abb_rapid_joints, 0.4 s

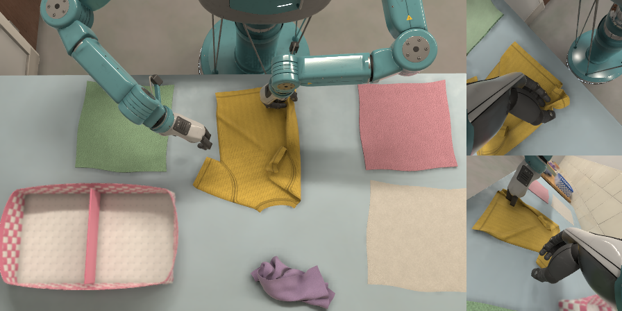R joints 76 54 -72 100 94 -58 -32, 513 -192 862, 0 0 -100, 34 94 0, 32, tips 15 23 125, 21 71 125, 4 71 125. L joints 89 18 -98 107 75 -81 3, 387 62 806, -2 59 -81, -4 81 59, 20, tips 15 -29 125, 21 -64 125, 4 -64 125. Torso joints 239. Base. Camera 843 -85 2042, -23 0 -97, 0 100 0
T_ROB_R: MoveAbsJ [75.9,54.1,-71.6,100.3,94.0,-57.7,-31.7], vmax, fine, tool0;
T_ROB_R: g_MoveTo 32.5;
T_ROB_R: Set_thumb [15.3,23.2,124.8];
T_ROB_R: Set_index [20.5,70.7,124.9];
T_ROB_R: Set_middle [3.9,70.6,125.4];
T_ROB_L: MoveAbsJ [88.8,18.2,-98.3,106.6,75.1,-80.8,2.7], vmax, fine, tool0;
T_ROB_L: g_MoveTo 19.8;
T_ROB_L: Set_thumb [15.0,-29.4,124.8];
T_ROB_L: Set_index [21.4,-64.2,125.5];
T_ROB_L: Set_middle [4.3,-64.1,125.0];
Set_torso [239.4];
Set_base [0.0,0.0,0.0];

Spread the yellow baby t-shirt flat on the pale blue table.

T_ROB_R: g_MoveTo 32.3;
T_ROB_R: Set_index [20.5,70.6,124.9];
T_ROB_L: MoveAbsJ [89.7,17.0,-96.4,106.2,77.2,-81.6,2.6], vmax, fine, tool0;
T_ROB_L: g_MoveTo 20.9;
T_ROB_L: Set_index [20.6,-65.1,125.7];
T_ROB_L: Set_middle [4.3,-65.3,126.1];
Set_base [0.0,-0.1,0.0];
